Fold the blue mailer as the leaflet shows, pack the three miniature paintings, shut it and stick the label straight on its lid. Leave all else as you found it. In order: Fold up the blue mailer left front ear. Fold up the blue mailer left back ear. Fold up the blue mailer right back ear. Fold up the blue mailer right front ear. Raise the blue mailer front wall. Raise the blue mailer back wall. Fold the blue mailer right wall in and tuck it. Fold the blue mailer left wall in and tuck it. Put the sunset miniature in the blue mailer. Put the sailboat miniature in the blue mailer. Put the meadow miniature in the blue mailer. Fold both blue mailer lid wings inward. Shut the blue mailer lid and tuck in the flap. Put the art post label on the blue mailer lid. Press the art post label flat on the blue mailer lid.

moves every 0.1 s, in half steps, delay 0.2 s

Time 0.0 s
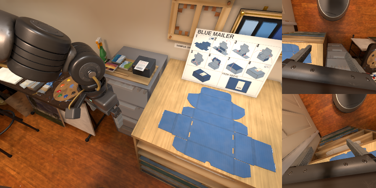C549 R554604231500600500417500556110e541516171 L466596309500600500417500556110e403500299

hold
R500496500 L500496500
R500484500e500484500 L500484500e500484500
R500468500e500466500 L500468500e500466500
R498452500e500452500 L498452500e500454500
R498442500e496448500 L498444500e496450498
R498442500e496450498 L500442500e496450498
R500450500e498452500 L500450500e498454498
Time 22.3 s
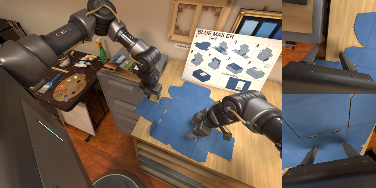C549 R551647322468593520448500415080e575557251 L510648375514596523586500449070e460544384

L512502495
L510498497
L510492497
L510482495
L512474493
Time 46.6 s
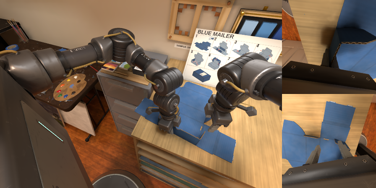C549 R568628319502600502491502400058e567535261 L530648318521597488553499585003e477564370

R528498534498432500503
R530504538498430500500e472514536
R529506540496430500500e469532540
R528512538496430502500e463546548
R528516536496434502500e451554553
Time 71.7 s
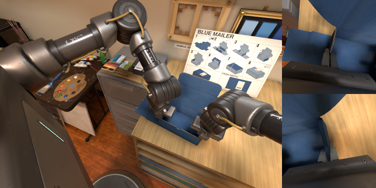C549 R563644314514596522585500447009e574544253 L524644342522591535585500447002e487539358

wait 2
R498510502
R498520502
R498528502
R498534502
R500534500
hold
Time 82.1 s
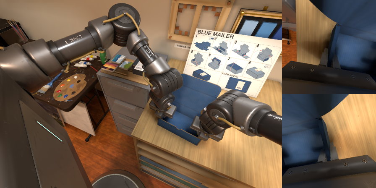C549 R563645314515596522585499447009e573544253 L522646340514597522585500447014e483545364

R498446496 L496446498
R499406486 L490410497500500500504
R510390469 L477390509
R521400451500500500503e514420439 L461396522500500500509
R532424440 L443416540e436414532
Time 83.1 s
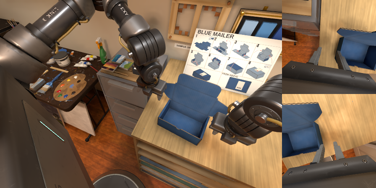C549 R569618300514596523585500447030e578523234 L508616350515596524585500447048e465517373

L426492593
L428492592504500500509e389504545
L430494594e385508539
L436494594504500498509e384514533
L440496598
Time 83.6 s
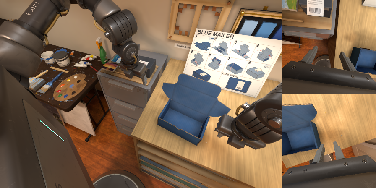C549 R571616298514596522585500447030e579522231 L489612372516596525585500447075e437516388

L443498603502498498509
L447500605502498498500
L449500605504500498508
L454500599
L456498593504500498505
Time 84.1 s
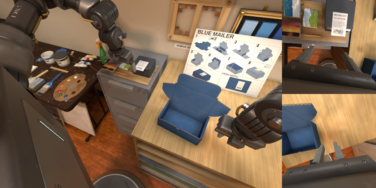C549 R571616298514596522585500447030e579522231 L474611397517595527585500447093e409523394

L463498578
L470498562
L484500535502500500500
hold
L500500500
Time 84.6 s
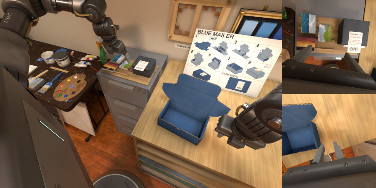C549 R571617298514596522585500447030e579522231 L464611419518594528585500447106e394529394

hold
hold
hold
hold
L500498498
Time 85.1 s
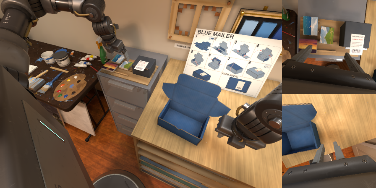C549 R571617298514596522585500447030e579522231 L463611420518594529585500447106e393530394

hold
hold
hold
L471518514498494502497
L442536528498490506500
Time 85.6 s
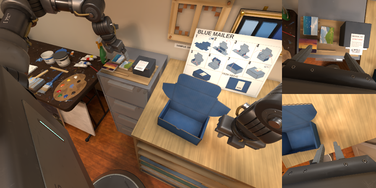C549 R571617298514596522585500447030e579522231 L463611420518594529585500447106e393530394

L425546537497486508500
L427544537497486508497
L436540534498488506500
L446532529498490506500
L457526521498492504500
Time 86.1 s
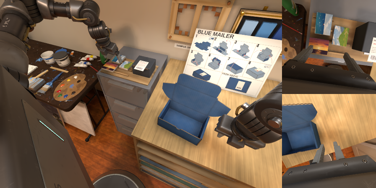C549 R571616298514596522585500447030e579522231 L449620427511595528589503455101e387535394

L467518516498494504500
L479512509
hold
hold
hold
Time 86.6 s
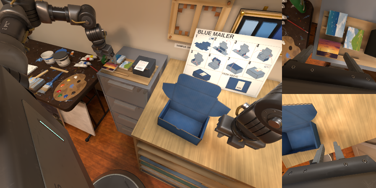C549 R571617298514596522585500447030e579522231 L441625432507596527591505459101e383539393

hold
hold
L500526502498500494500e486528499
L500550502497500490500e480548499
L498560502e482550499
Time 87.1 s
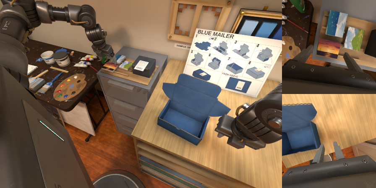C549 R571617298514596522585500447030e579522231 L441625432507596527591505459101e382539393

L500550502500500496500e498532502
L500534500e504514502
L500520498
hold
L500502498500500500485
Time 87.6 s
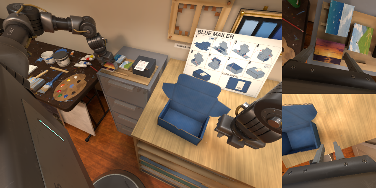C549 R571617298514596522585500447030e579522231 L441637432511596526591501460101e381547394

hold
hold
L500500500
L500500500500500500494
hold
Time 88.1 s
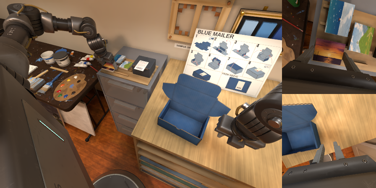C549 R571617298514596522585500447030e579522231 L441638432511596526591501460090e381548394

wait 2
L500498500
L500494500
L500482498
L497446488
L494412472
L489402447
L487414423
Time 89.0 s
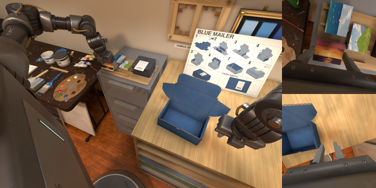C549 R571617298514596522585500447030e579522231 L441634431511596526591500460089e379547393

L496434406
L511452398e500466496
L539472398498504500500e534458508
L560484404e567444516
L578496407498506502500e599440522
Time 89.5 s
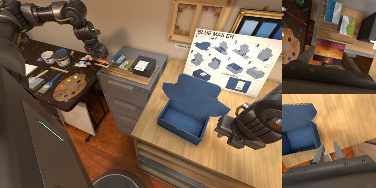C549 R571617298514596522585500447030e579522231 L440615413512596527591500460089e373541390

L584502411498506502500e619444520
L586504413498506500500e625452514
L586504413498506500500e634448505
L584504413500506500500e645444491
L586504415500506500500e647452481
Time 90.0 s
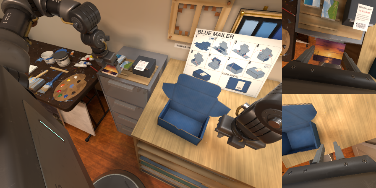C549 R571617298514596522585500447030e579522231 L457613390512596526590500456089e397528395

L586504415500506500500e644468473
L586504415498506500500e637478465
L584504415498506500500e631484456
L583502417500506500500e628488448
L585504417500506500500e620492444
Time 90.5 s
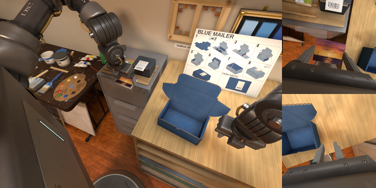C549 R571617298514596522585500447030e579522231 L478614369513596525587501451089e433518389

L589504422500506498500e610498439
L595506426e600502436
L598508434e590506438
L602508442500502500500
L606510447
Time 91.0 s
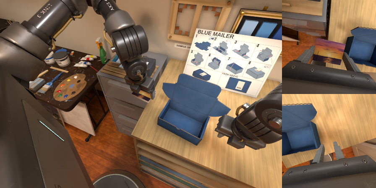C549 R571617298514596522585500447030e579522231 L500616350514596524585501448089e462516375

L608510449
L607512451
L601520454
L593528460
L574536467
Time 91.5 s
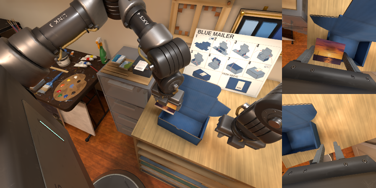C549 R571617298514596522585500447030e579522231 L526618336514596524585501447089e482521358

L556536478e533530458
L529524490
L510510497
hold
hold
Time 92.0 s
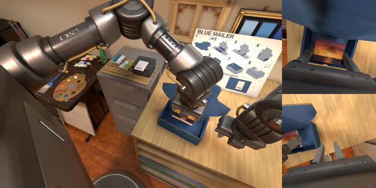C549 R571617298514596522585500447030e579522231 L543626328514596524585501447089e493529345

hold
hold
L500536504
L497570508
L497586508
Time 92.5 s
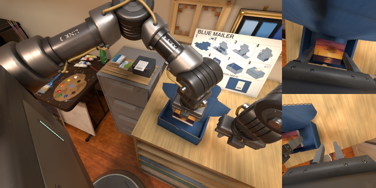C549 R571617298514596522585500447030e579522231 L543626328514596524585501447089e493529345

L500574506
L500560500
L500544500500502498500
L500528498e497532510
L498516500500500500512e497524508
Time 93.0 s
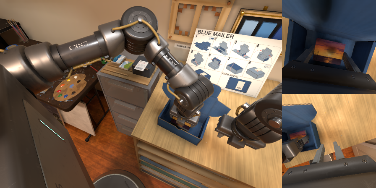C549 R571617298514596522585500447030e579522231 L543643330514596524585501447089e495542345

Le498514506
hold
hold
hold
L500500500500500500500
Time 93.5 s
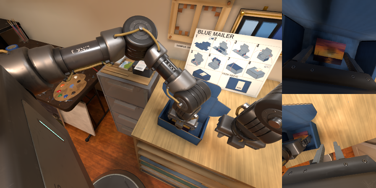C549 R571617298514596522585500447030e579522231 L543647330515596524584500446101e495548347

L500496500
L500488500
L500472500
L494438498
L484406497
L464394506
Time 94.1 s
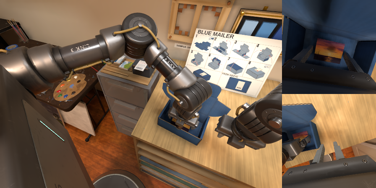C549 R571617298514596522585500447030e579522231 L543644330515596524584500447101e495546347

L441406518e458408537
L418432535e447412545
L401454546e436430558
L394470553500498502500
L396474561500492502500
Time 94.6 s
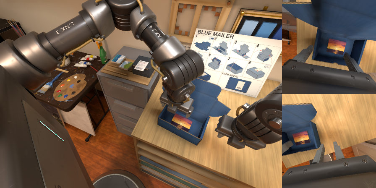C549 R571617298514596522585500447030e579522231 L530622334515596524584500446101e487526354

L403480570500476502500
L407484576500458500500
L411490582500448500500e431472546
L416492587500446500500e429464538
L420492591500446500500e425474539
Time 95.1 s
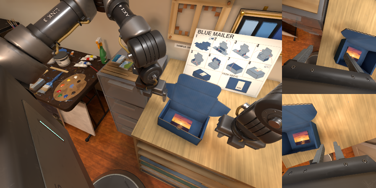C549 R571617298514596522585500447030e579522231 L506617350511596526593499464101e469519371

L424494593500446500500e421492547
L430496598500448500500e419504547
L433498600500448500500e421508543
L433498602500446500500e419510539
L433498600500446500500e424510533
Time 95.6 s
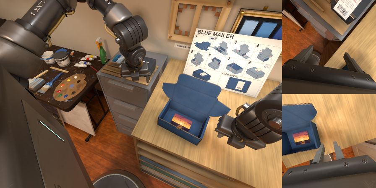C549 R571617298514596522585500447030e579522231 L487615373499596528600499509101e450514381

L434500598502448500500
L435498600502448500500
L435498600502448498500
L433498602500448498500
L433500600500448500500e451514513
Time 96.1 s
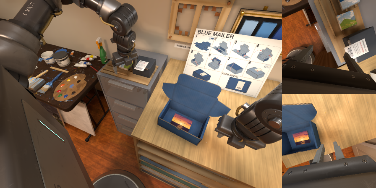C549 R571617298514596522585500447030e579522231 L471615398487596525585498552101e431518390

L433498602502446500500e465516510
L437498602502446500500e475518508
L441502600502450500500e490520507
L457514605502460500500e516524505
L475526609502472500500
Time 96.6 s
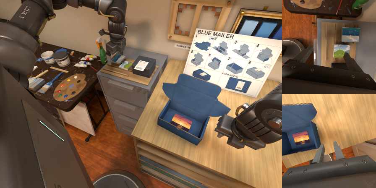C549 R571617298514596522585500447030e579522231 L455615423478596516553498585101e419522393

L499534602502486500500
L514538593e578570501
L519536575
L514530557
L510518531
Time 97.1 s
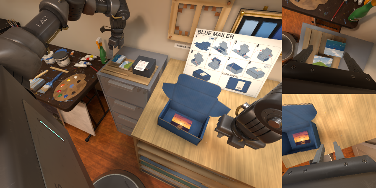C549 R571617298514596522585500447030e579522231 L451622448475596512537498593101e430533394

hold
L502500500
hold
hold
L504518502496500500500
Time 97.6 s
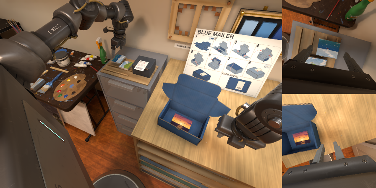C549 R571617298514596522585500447030e579522231 L452625454475596513538497593101e440542393

L502536504492502501500
L502548504492502501500e561592482
L504548502496502502500e543578483
L502546498498502500500e517550491
L500532498e508534493
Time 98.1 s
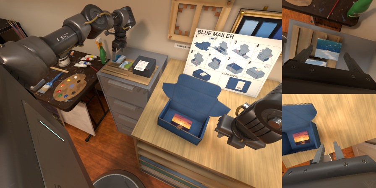C549 R571617298514596522585500447030e579522231 L453632455475596509539502592101e447551391

L498520498e513538489
Le512524493
L502504500500500500484
hold
hold
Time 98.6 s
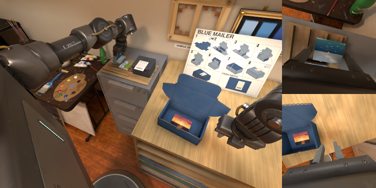C549 R571617298514596522585500447030e579522231 L453638454475596509539502592101e451562389

hold
hold
R500500500 L498498500500500500494
hold
L500492500
L498482498
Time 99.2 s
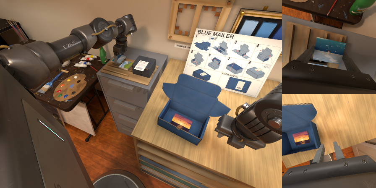C549 R571617298514596522585500447030e579522231 L453638454475596509540502592090e451561389

L495448490500498500500e467436518
L491418477e430392530
L491408455e398376534
L488420439e392398525
L487438421500502502500e399414512
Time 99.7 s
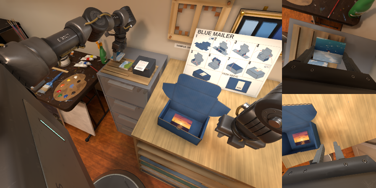C549 R571617298514597522585500447030e579522231 L453629453475596509539502592089e445550392

L496446408498506500500e418418501
L511464394498518500500e436430494
L527478390498538500500e459440489
L543490389498554500500e485456489
L551500393498560502500
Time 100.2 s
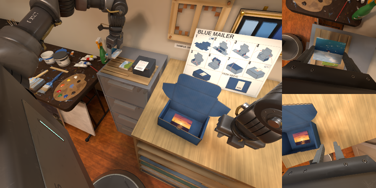C549 R571617298514596522585500447030e579522231 L452614434476596511544501590089e421528395

L559504396498560500500
L561506398498560500500
L563506396498560500500
L561506396498560500500e553484485
L561506396500560500500e559482482
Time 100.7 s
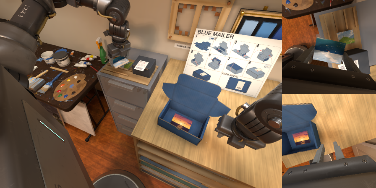C549 R571617298514596522585500447030e579522231 L464613408484596522581500558089e421520393

L561504398500560500500e566484478
L561504398500560500500e568490478
L561504400498558500500e570490474
L561504400498558500500e574490469
L561504400500558500500e574490467
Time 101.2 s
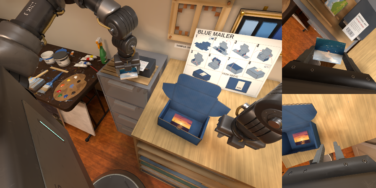C549 R571617298514596522585500447030e579522231 L480614382497596527599500510089e436517388

L563504398500560498500e577496461
L566504402500560498500e573498461
L574504409500552498500e575502455
L583506421500534500500e579506449
L593508432498516500500e582510441
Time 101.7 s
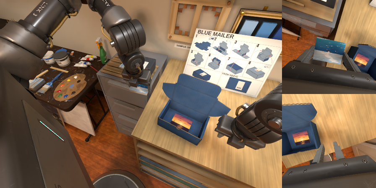C549 R571617298514596522585500447030e579522231 L495615357511596525592500460089e455515379

L600508442
L604508449
L605510451
L603514451
L597524454
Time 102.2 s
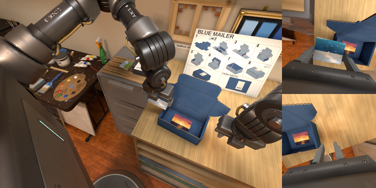C549 R571617298514596522585500447030e579522231 L518617340515596523584500446089e475518364

L583530461
L564536472
L539530484
L516518493
hold
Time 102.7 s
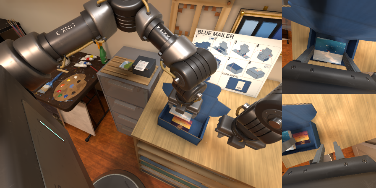C549 R571617298514596522585500447030e579522231 L541623330515596523584500446089e490527349

hold
hold
L500530500e506516494
L500562500
L500576500
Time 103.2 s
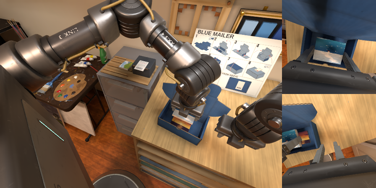C549 R571617298514596522585500447030e579522231 L543625329515596523584499446089e492529347

L500564502
L500550500
L498538500
L500524500
L498514500500500500512
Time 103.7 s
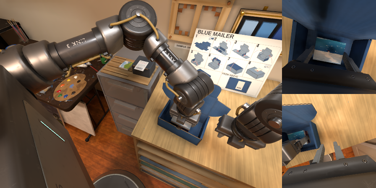C549 R571617298514596522585500447030e579522231 L543640329515596523584499446089e494539346

hold
hold
hold
hold
hold
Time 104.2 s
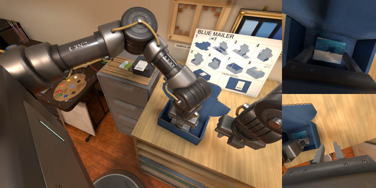C549 R571617298514596522585500447030e579522231 L543644329515596523584499446101e495542346

L500496500
L500488500
L498472500
L492440499
L480412501500500500497e481428511
L459406511
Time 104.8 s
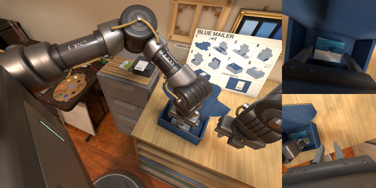C549 R571617298514596522585500447030e579522231 L543641329515596523584499446101e494540346

L434420526
L415444539
L405462548500500502497
L402474554
L404478558e426470567
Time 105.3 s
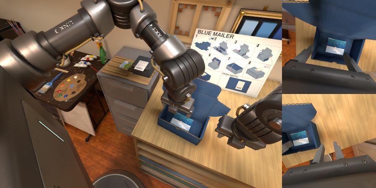C549 R571617298514596522585500447030e579522231 L531622333516596523584499446098e485524355

L408482566498498502500e418474567
L411486572498496502497
L417490579496496504500
L419492583496496504500
L424494587496494502500
